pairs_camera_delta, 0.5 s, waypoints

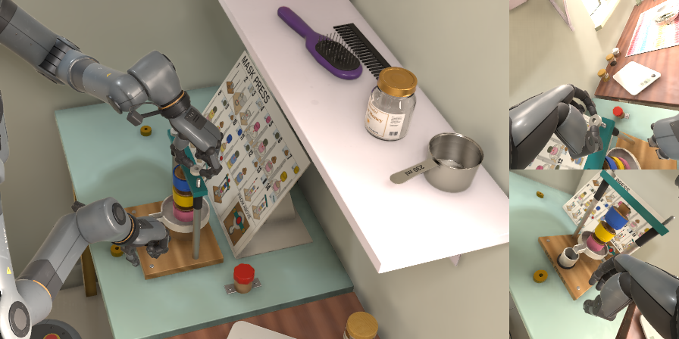R -232 179 1643, -8 73 68, 72 -43 54, 29, tips 16 24 123, 26 70 125, 6 69 124, -13 40 67. L -114 2 1570, -8 73 68, -93 -30 21, 8, tips 17 -29 107, 25 -62 109, 6 -45 65, -13 -42 58. Base. Camera 1350, 8 -73 -68

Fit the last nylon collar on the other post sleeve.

R: position x=-1 y=-1 z=+0 grip=+1 thumb thumb_x=+0 thumb_y=+1 thumb_z=+0 index index_x=+0 index_y=+0 index_z=+0 middle middle_x=+0 middle_y=+0 middle_z=+0 ring ring_x=+0 ring_y=+1 ring_z=+0 | L: position x=+4 y=+11 z=+10 rotation rx=-0.1 ry=+0.0 rz=-0.2 grip=-4 thumb thumb_x=+1 thumb_y=-2 thumb_z=-1 index index_x=+0 index_y=+4 index_z=-2 middle middle_x=+0 middle_y=+0 middle_z=+0 ring ring_x=+0 ring_y=+1 ring_z=+0 | base forward=+0 left=+0 turn_left=+0.0
